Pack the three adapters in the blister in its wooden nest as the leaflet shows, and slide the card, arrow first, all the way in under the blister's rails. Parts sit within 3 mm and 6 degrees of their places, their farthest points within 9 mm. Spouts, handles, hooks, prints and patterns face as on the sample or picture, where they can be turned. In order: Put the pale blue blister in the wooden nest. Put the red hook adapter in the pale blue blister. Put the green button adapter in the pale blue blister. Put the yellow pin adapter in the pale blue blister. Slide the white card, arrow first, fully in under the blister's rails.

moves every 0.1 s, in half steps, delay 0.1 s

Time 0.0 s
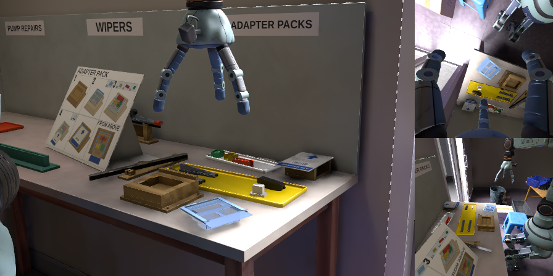C514 R498537451500600501432500573142t500418647i571541647m429541647e412471437

hold
B501502500
B504506500
B508512500
B513518500
B516523500
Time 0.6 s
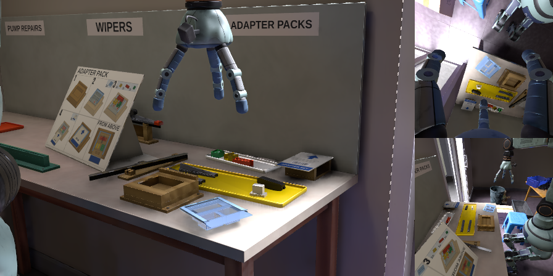C514 R498537455500600501432500573142t500418647i571541647m429541647e411471440

B519528500
B521531500
B523534501
B524535501
B524535500
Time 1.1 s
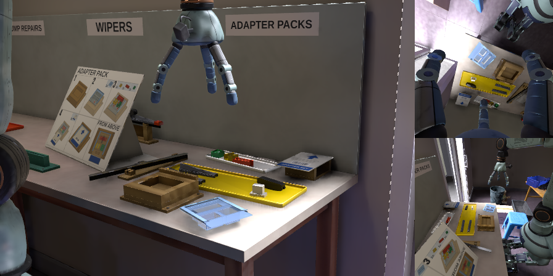C514 R495537475501600501432500573142t500418647i571541647m429541647e408471459

B523534500
B522532500
B521530500
B518526500
B514522501
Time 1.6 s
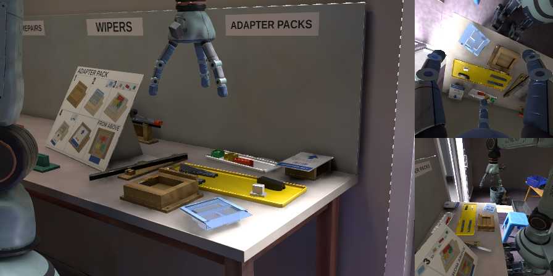C514 R491537496501600501432500573142t500418647i571541647m429541647e405471481

B511516500
B508511500
hold
hold
hold
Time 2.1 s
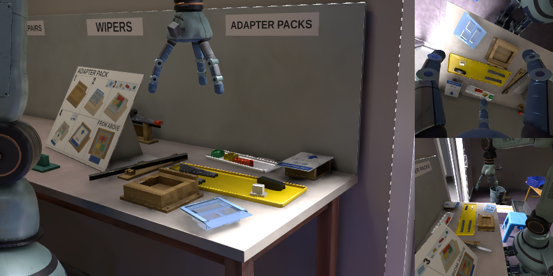C514 R490537504501600501432500573142t500418647i571541647m429541647e404471490

hold
hold
hold
hold
R504514493500510500500t500509500i492495500m508495500
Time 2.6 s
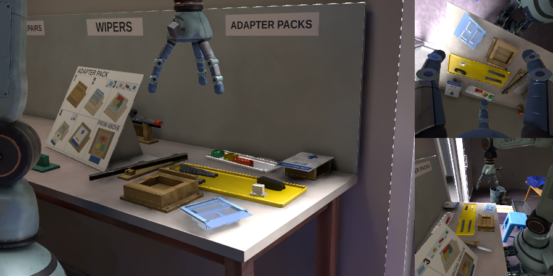C514 R490537504501600501432500573142t500418647i571541647m429541647e404471490

R508530488501524503500t500512500i490494500m510494500
R514548480502538505500t500511500i491495500m509495500
R518562473504550506500t500508499i491495499m509495499
R520574470503558508500t500506500i491495500m509495500
R521578468503562508500t500505500i491495500m509495500
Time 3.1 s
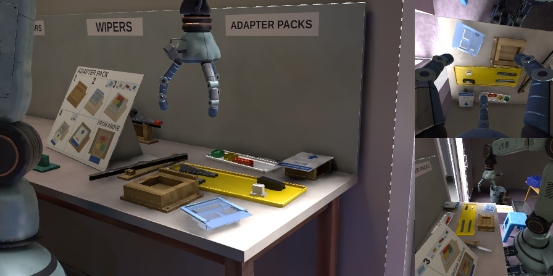C514 R493549499497600503459496591116t500433647i557533647m443533647e408471491

R521580468503562508500t500506500i490494500m510494500
R522578466503562508500t500507500i490494500m510494500
R522578466503562508500t500508500i490494500m510494500
R521578468503562508500t500508500i490494500m510494500
R515574474501554507500t500508500i490494500m510494500
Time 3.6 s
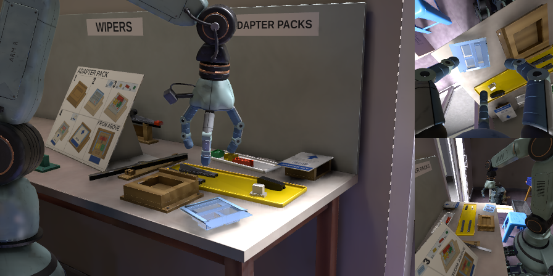C514 R499571490492599510518492598087t500443647i542524647m457524647e423474491

R512568481502544505500t500508500i489494500m511494500
R508564488501524503500t500508500i489494500m511494500
R504562493t500511500i489494500m511494500
R502550496t500512500i489494500m511494500
R501538498t500512500i495497500m505497500
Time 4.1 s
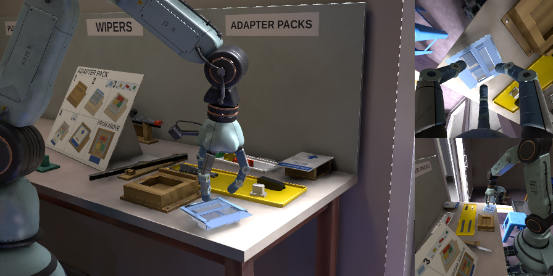C514 R501589486490599513544492590053t500458647i527515647m473515647e435478489

R500522500t500513500i495497500m505497500
Rt500513500
Rt500503499i494496498m506496498
Rt500509496i485492493m515492493
R500500500t500504499i496498499m504498499
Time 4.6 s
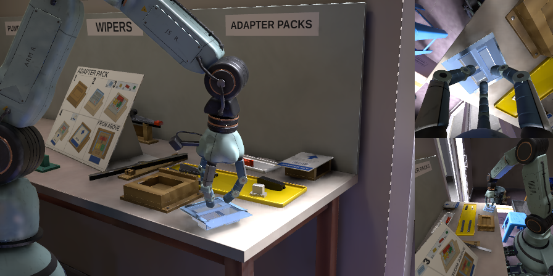C514 R502593486491599513544492590030t500473646i518510646m482510646e438479489

R497510496t500508498i494497497m506497497
R495520493501502498500t500499502i508504503m492504503
R496526496m493504503
R498528499i507504503
R500528500
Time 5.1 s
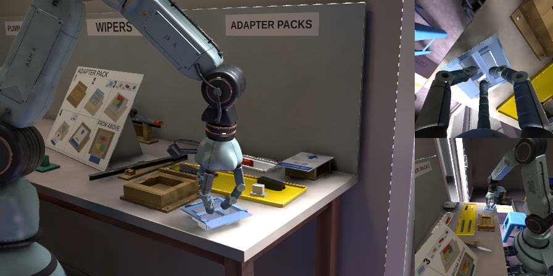C514 R501598485492599513544492589027t500478646i518510646m482510646e439480488

R500524500
R498514499
hold
R500500500
hold
Rt500505500i496498500m505497500
hold
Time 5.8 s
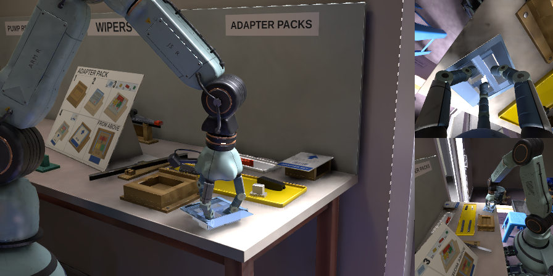C514 R501602485492599513544492589030t500477646i520511647m481511647e442481488

Rt500505500i496497500m505497500
Rt500505500i500499500m505497500
Rt500502499i496498498m504498498
Rt500503498i493496497m505497497
Ri492496496
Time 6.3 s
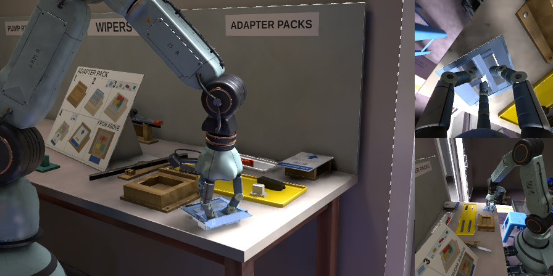C514 R501602485492599513544492589019t500484647i518510647m486508647e442481488

Rt500504499i491496497m506498498
Rm506500498
Ri493497498
Rm507500498
R500498500t500502499
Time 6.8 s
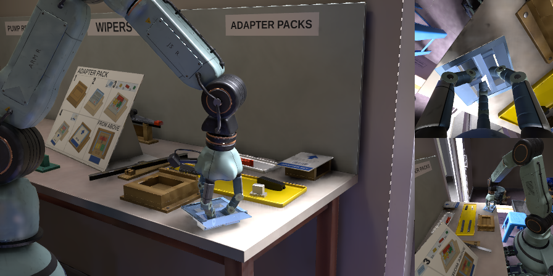C514 R501602485492599513544492589017t500485646i516509647m486507646e442481488

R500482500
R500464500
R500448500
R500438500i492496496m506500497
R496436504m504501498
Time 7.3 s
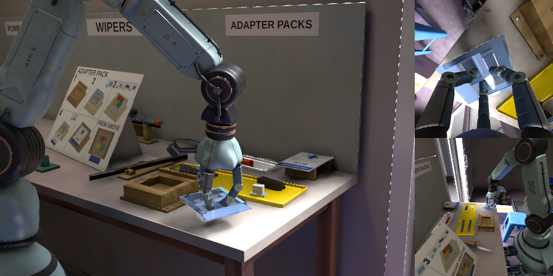C514 R501595485492599513544492589016t500485646i517510647m488506646e438479488

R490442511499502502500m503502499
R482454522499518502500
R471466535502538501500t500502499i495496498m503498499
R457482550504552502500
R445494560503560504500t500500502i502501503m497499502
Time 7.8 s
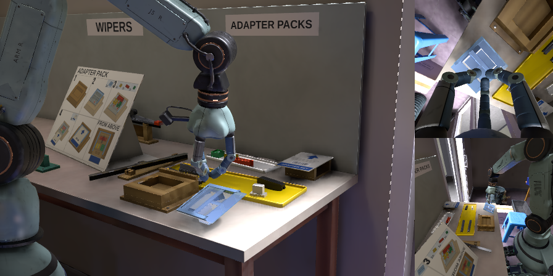C514 R497581490494599515557492582008t500487645i510506644m491507645e426475490

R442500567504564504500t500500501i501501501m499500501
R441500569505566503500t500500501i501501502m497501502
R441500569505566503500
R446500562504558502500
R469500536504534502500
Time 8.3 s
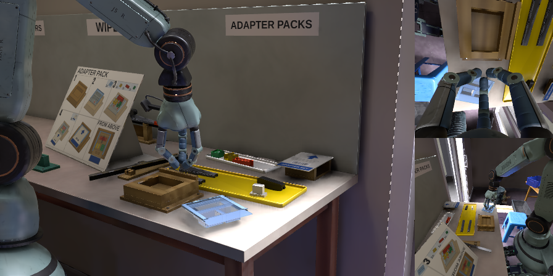C514 R482580507502598520593491536010t500487646i511507646m489506646e407471491

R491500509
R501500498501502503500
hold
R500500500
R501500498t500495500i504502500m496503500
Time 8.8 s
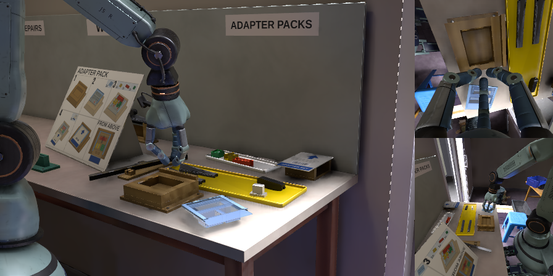C514 R477580512503598521597492521011t500487646i511507647m489506647e403471489

R510502489500490500500t500490500i508505500m492505500
R522502478498478499500
R539504464498464499500
R549508451496450498500
R558508442497442496500m499501500
